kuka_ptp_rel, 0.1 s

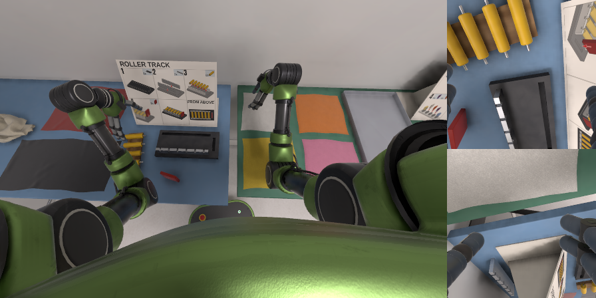R joints 8 16 113 9 -86 -159, 599 -229 928, 11 35 -93, -95 32 1, 75, tips 0 -47 146, 12 46 147, -12 46 147. L joints 18 17 122 28 -106 152, 524 312 967, 0 0 -100, 90 -45 0, 126, tips 0 76 146, 12 -74 147, -12 -74 147. Torso joints 562. Base. Head -9 66. Camera 93 -9 1544, 40 -6 -91, -15 -99 0

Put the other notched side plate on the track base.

R: PTP_REL {A1 -0.27, A2 0.93, A3 -2.21, A4 1.18, A5 1.31, A6 0.68}
R: GRIP(67.6)
R: SET_thumb({thumb_x 0.0, thumb_y 2.4, thumb_z 0.0})
R: SET_index({index_x 0.0, index_y -2.5, index_z -0.1})
R: SET_middle({middle_x 0.0, middle_y -2.5, middle_z -0.1})
